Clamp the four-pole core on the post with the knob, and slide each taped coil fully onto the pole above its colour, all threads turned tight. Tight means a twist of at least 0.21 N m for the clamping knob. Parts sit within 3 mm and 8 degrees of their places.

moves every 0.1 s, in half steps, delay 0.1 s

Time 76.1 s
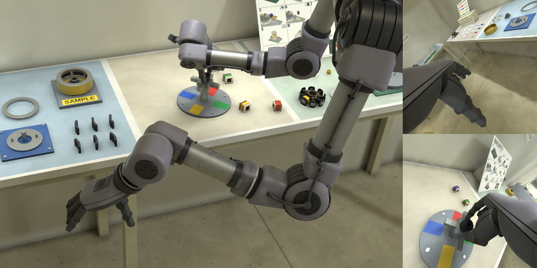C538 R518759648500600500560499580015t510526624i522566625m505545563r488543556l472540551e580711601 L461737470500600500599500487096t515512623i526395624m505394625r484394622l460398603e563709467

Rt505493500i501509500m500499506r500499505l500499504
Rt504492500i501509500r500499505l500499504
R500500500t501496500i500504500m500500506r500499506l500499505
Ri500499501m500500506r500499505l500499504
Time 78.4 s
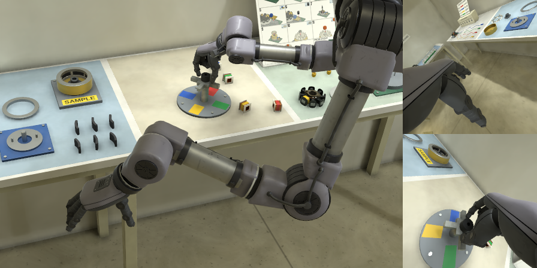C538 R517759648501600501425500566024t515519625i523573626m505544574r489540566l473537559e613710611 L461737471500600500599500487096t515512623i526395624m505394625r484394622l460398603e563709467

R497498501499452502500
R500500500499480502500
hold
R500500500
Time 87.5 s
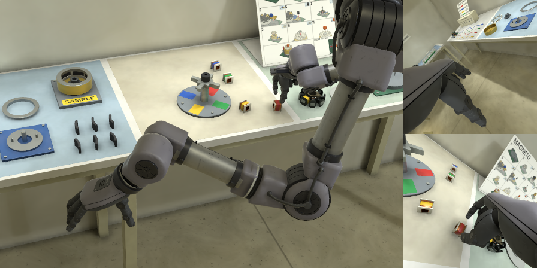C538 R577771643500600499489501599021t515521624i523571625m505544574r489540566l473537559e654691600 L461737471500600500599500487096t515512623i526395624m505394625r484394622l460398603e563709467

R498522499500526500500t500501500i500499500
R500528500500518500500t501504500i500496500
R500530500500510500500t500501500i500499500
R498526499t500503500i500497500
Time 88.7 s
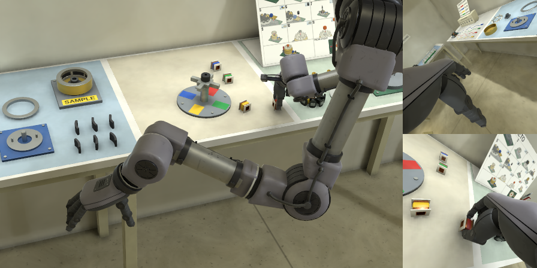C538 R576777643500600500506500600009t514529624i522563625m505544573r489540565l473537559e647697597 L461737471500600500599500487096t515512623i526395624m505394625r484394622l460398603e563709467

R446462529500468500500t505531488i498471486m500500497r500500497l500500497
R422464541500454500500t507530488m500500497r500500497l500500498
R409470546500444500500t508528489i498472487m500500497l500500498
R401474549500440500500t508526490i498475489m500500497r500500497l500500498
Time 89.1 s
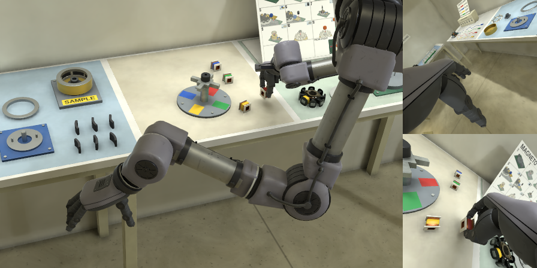C538 R564770649500600500480501598008t511531624i522562625m505544569r489540561l473537555e646698605 L461737471500600500599500487096t515512623i526395624m505394625r484394622l460398603e563709467

R398478550500440500500t508524491i498476490m500500497l500501498
R400482547499442502500t508522492i498478491m500500497r500501497l500501498
R399484544499442502500t507521493i498479491m500500497l500501498
R406486538502446501500t506519494i498480492m500500497r500501498
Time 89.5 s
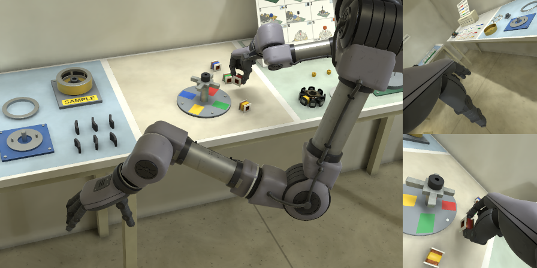C538 R542766659500600499440501580008t513530624i522563625m505544565r488541558l473538553e637699623 L461737471500600500599500487096t515512623i526395624m505394625r484394622l460398603e563709467

R417488528502456501500m500501498r500501499l500501499
R436494512499474502500t505519494i498481493r500501499
R456496501499490502500t505519494r500501499l500501499
R480500496500498500500
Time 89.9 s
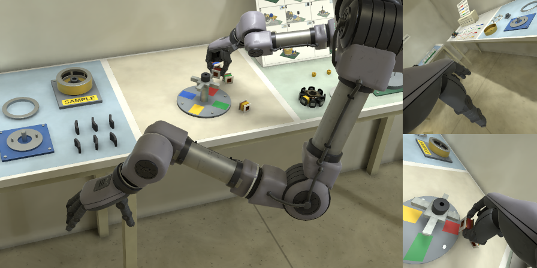C538 R526764664500600500422500562009t514530624i522563625m505545563r488542556l472539551e625700632 L461737471500600500599500487096t515512623i526395624m505394625r484394622l460398603e563709467

Rt505520494i498480492
hold
hold
hold
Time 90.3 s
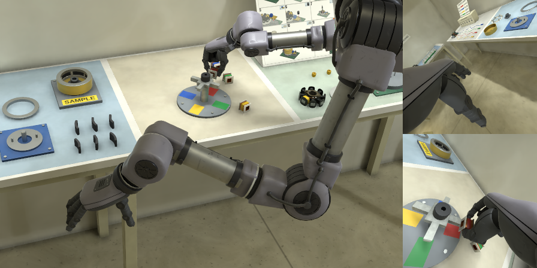C538 R524764663500600500421500562009t515530624i522563625m505545563r488543556l472540551e623702631 L461737471500600500599500487096t515512623i526395624m505394625r484394622l460398603e563709467

R500498500
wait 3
R499500497
R497500497
R496498494
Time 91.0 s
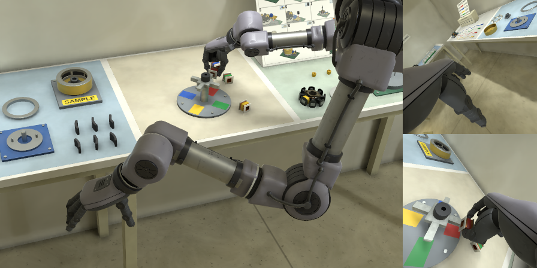C538 R524764663500600500421500562009t515530624i522563625m505545563r488543556l472540551e623702631 L461737471500600500599500487096t515512623i526395624m505394625r484394622l460398603e563709467

R495498491
R496498490
R496500490
R495500491
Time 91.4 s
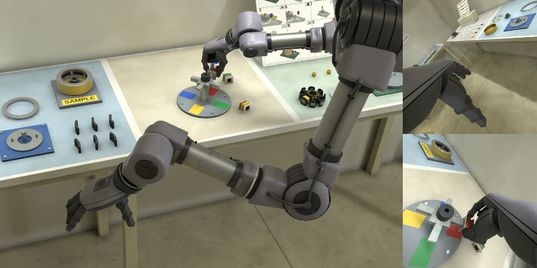C538 R524763662500600500421500562009t515530624i522563625m505545563r488543556l472540551e622703629 L461737471500600500599500487096t515512623i526395624m505394625r484394622l460398603e563709467

R495500491
R495500491
R495500491
R495498491
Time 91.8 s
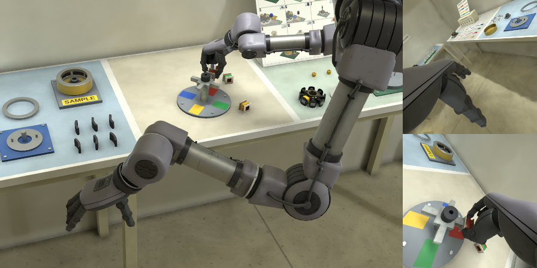C538 R523764660500600500421500562009t515530624i522563625m505545563r488543556l472540551e621704627 L461737471500600500599500487096t515512623i526395624m505394625r484394622l460398603e563709467

R495498491
R495500491
R496500490
R496500490
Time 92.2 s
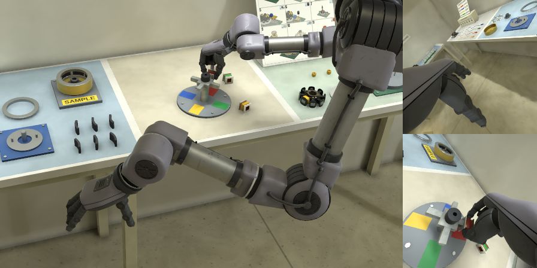C538 R522763658500600500421500562009t515530624i522563625m505545563r488543556l472540551e620705625 L461737471500600500599500487096t515512623i526395624m505394625r484394622l460398603e563709467

R495500491
R495500491
R495500491
R496500494
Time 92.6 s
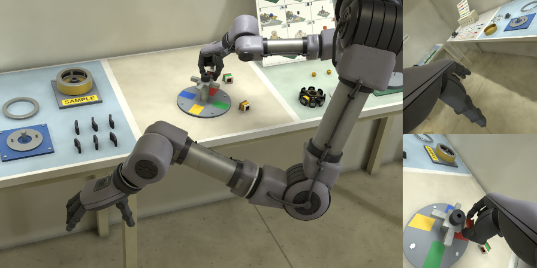C538 R521764656500600500421500562009t515530624i522563625m505545563r488543556l472540551e619706622 L461737471500600500599500487096t515512623i526395624m505394625r484394622l460398603e563709467

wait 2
Rt504514496i498485495
Rt502505499i500495499
R499498497t500499500i500501500
hold
Rt500499500
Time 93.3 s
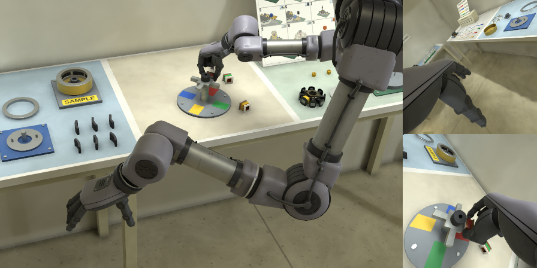C538 R520763655500600500421500562011t514529624i522564626m505545563r488543556l472540551e619706622 L461737471500600500599500487096t515512623i526395624m505394625r484394622l460398603e563709467

Ri500501500
Rt500497500i500503500
Rt501493500i501507500m500499503r500499503l500499502
Rt501494500i500505500m500499507r500498506l500499504
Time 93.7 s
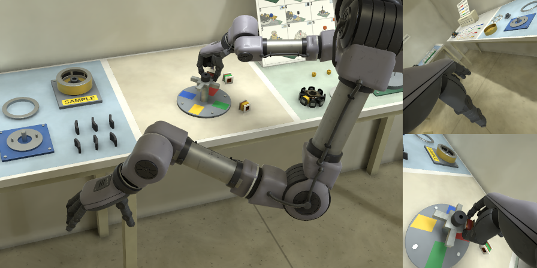C538 R520763655500600500421500562014t514527624i522566626m505545563r488543556l472540551e619706622 L461737471500600500599500487096t515512623i526395624m505394625r484394622l460398603e563709467

Rt501497500m500498507r500497507l500499505
Rm500500506r500499506l500499505
Rm500500505r500500504l500499504
R500498500l500499503
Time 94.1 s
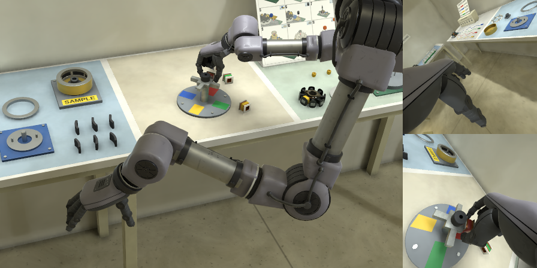C538 R520763655500600500421500562021t515522624i523571626m505543571r489540563l473538556e619706622 L461737471500600500599500487096t515512623i526395624m505394625r484394622l460398603e563709467

R500484500
R501468503r500500501l500500501
R502456512500492500500
R502454525500482500500
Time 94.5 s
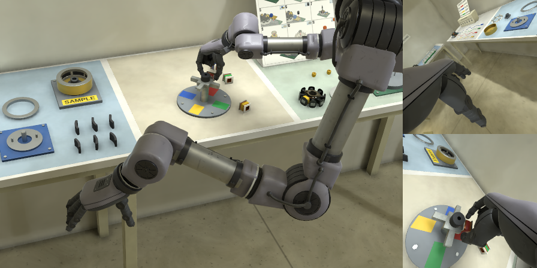C538 R520760655500600500421500562021t515522624i523571626m505543574r489540565l473537559e620706623 L461737471500600500599500487096t515512623i526395624m505394625r484394622l460398603e563709467

R508470553500464500500
R513494577500448500500
R517514594498438499500
R515528598498436499500
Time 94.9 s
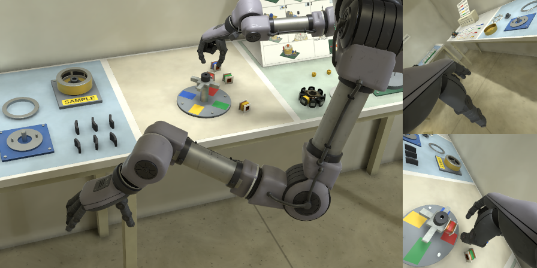C538 R522754665500600500409500541021t515522624i523571626m505543574r489540566l473538559e624693644 L461737471500600500599500487096t515512623i526395624m505394625r484394622l460398603e563709467

R513534592499438502500
R511532581499448502500
R511534572500452500500
R510538569500452500500
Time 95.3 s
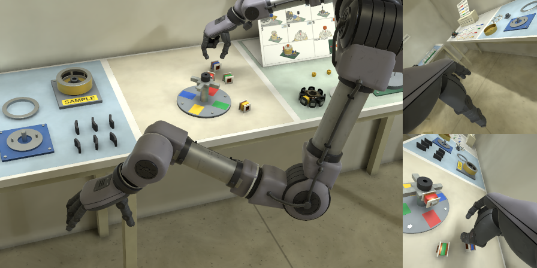C538 R525761684501600500400501498021t515522624i523571626m505543574r489540566l473538559e619679661 L461737471500600500599500487096t515512623i526395624m505394625r484394622l460398603e563709467

R508538564500452500500
R505532544499468502500
R504528528499486502500
R505518515
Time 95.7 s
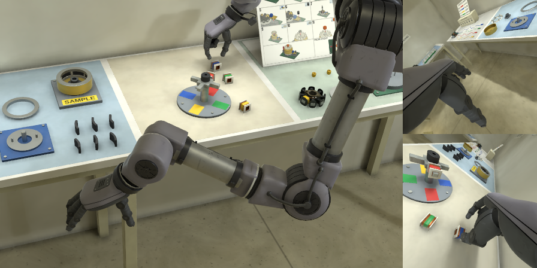C538 R526768697500600499405500469021t515522624i523571626m505543574r489540566l473538559e604682663 L461737471500600500599500487096t515512623i526395624m505394625r484394622l460398603e563709467

R502508505
hold
hold
hold
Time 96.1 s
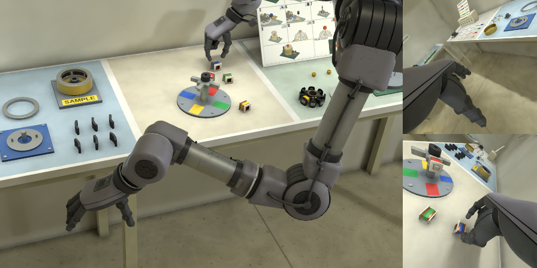C538 R527771699500600500406500467021t515522624i523571626m505543574r489540566l473538559e600683662 L461737471500600500599500487096t515512623i526395624m505394625r484394622l460398603e563709467

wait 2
R499512497500498500500
R500524496t500501500i500499500
R500532496
R501532498t500502500i500498500
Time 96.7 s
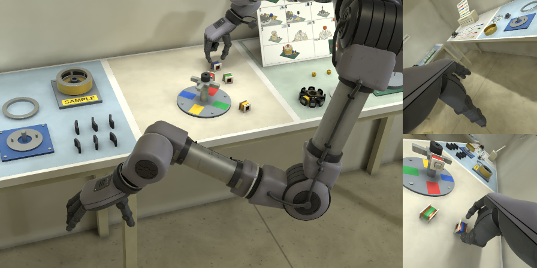C538 R527773699500600500406500466020t515522624i523571626m505543574r489540566l473538559e598684661 L461737471500600500599500487096t515512623i526395624m505394625r484394622l460398603e563709467

R500524500t500505500i500495500
R498516499i500495500
R500508500t500505500i500495500
R500504500t500504500i500495500
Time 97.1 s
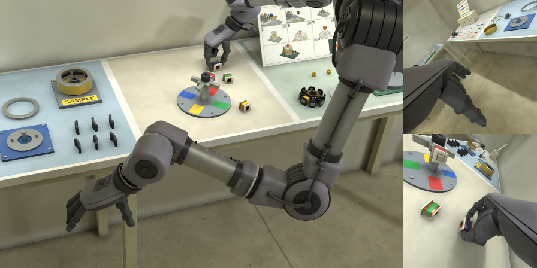C538 R527778698500600500406500466014t515526624i522566626m505543574r489540566l473538559e593687658 L461737471500600500599500487096t515512623i526395624m505394625r484394622l460398603e563709467

Rt500504500
R500500500t501507498i500492497
R500486500t502521493i498479491m500500497r500500497l500500498
R496468494500496500500t504530488i498471486
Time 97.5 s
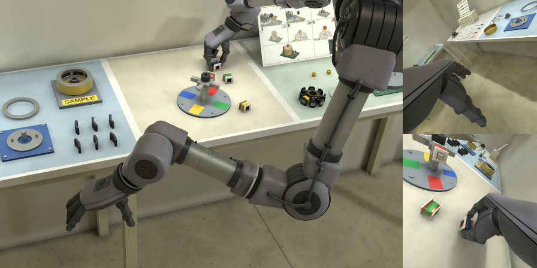C538 R526779699500600500406500466010t515528625i522564626m505543574r489540566l473538559e593687658 L461737471500600500599500487096t515512623i526395624m505394625r484394622l460398603e563709467

R479450472500484500500t504528489i498474488m500500497r500500497l500500497
R460442446500472500500i498474488m500500497r500500497
R440452420500464500500t507525491i498474489m500500497l500500498
R431466406500460500500t508524491i498475489m500500497r500500497l500500498
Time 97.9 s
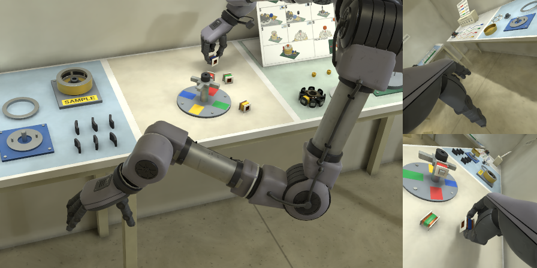C538 R522770693500600500410500456007t511531623i522562625m505543570r489540562l473538556e599685660 L461737471500600500599500487096t515512623i526395624m505394625r484394622l460398603e563709467

R427478395500458500500t508523492i498477490m500500497r500501497l500500498
R430484394498458499500t507521493i498479491m500500497l500501498
R436490399498460499500t506519494i498480492m500500497r500501497l500501498
R450496412500466500500t505518494i498481493l500501498
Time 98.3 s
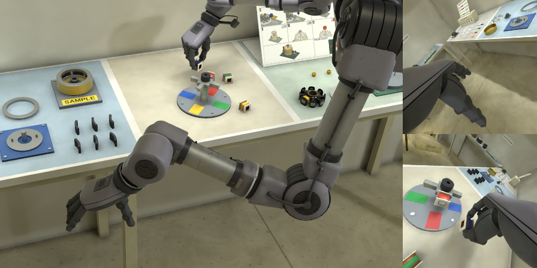C538 R508764671500600500427500432008t513530624i522563625m505543566r488541558l473538554e591692653 L461737471500600500599500487096t515512623i526395624m505394625r484394622l460398603e563709467

R474500433500480500500t505517494i498482493m500501498r500501498l500501498
R492500453t505517495r500501499
R502500479m500501499l500501499
R501500492t505520494i498480492r500501500
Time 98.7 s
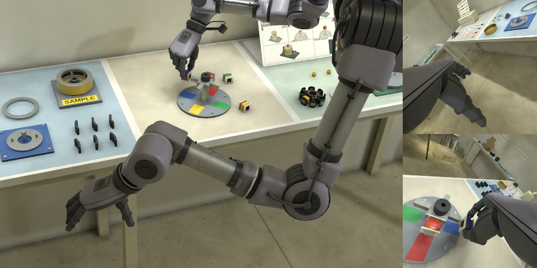C538 R501764657500600500439501421009t514530624i522563625m505544563r488542556l472539551e585697645 L461737470500600500599500487096t515512623i526395624m505394625r484394622l460398603e563709467

Ri498479492
Rt504521493
hold
hold
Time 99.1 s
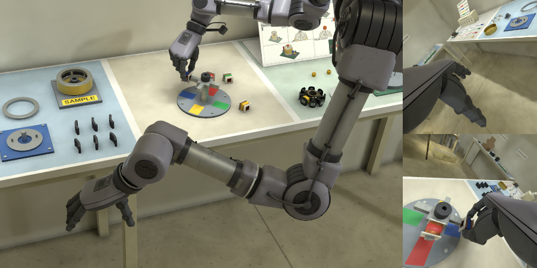C538 R502764655500600500439500421009t514529624i522562625m505545563r488543556l472540551e585698644 L461737471500600500599500487096t515512623i526395624m505394625r484394622l460398603e563709467

Rt505520494i498481492
hold
Rt505518494i498482493
hold
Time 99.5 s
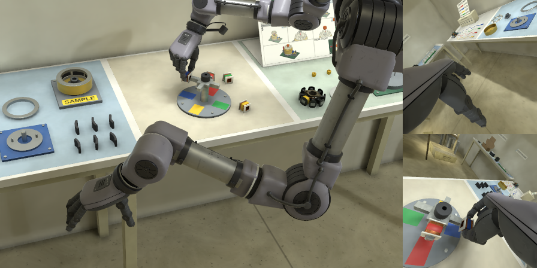C538 R502764655500600500439500421009t514529624i522562625m505545563r488543556l472540551e585698644 L461737471500600500599500487096t515512623i526395624m505394625r484394622l460398603e563709467

hold
R502500496t505520494
R502500494
R505500493
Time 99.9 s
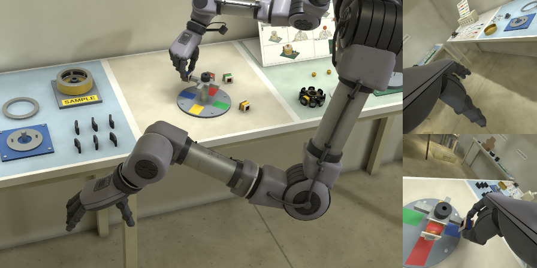C538 R502764655500600500439500421010t515529624i522562625m505545563r488543556l472540551e585698644 L461737471500600500599500487096t515512623i526395624m505394625r484394622l460398603e563709467

R507498494
R509500495
R510500496
R510500496
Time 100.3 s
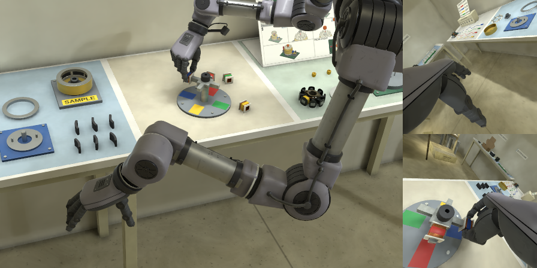C538 R503764654500600500439500421010t515529624i522562625m505545563r488543556l472540551e587698644 L461737471500600500599500487096t515512623i526395624m505394625r484394622l460398603e563709467

R510500496
R508500497
R508500497
R510500496
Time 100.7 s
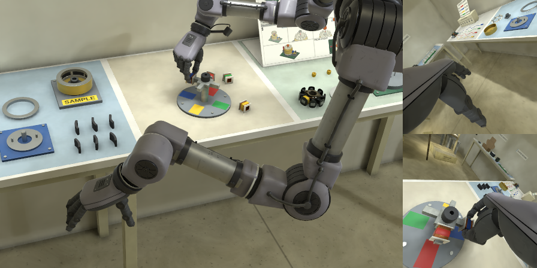C538 R505764653500600500439500421010t515529624i522562625m505545563r488543556l472540551e590698645 L461737471500600500599500487096t515512623i526395624m505394625r484394622l460398603e563709467

R510500496
R510500496
R509500495
R509500495
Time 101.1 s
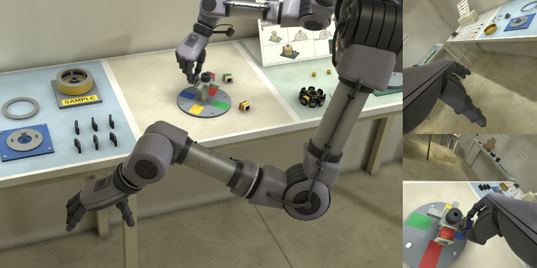C538 R507764652500600500439500421010t515529624i522562625m505545563r488543556l472540551e593698645 L461737471500600500599500487096t515512623i526395624m505394625r484394622l460398603e563709467

R508500497
R510500498
R509500495
R506500496
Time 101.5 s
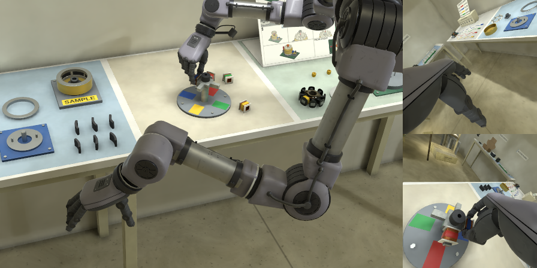C538 R509764651500600500439500421010t515529624i522562625m505545563r488543556l472540551e595698646 L461737471500600500599500487096t515512623i526395624m505394625r484394622l460398603e563709467

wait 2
R501500498500500500500
hold
R503500499
hold
R500500500
hold
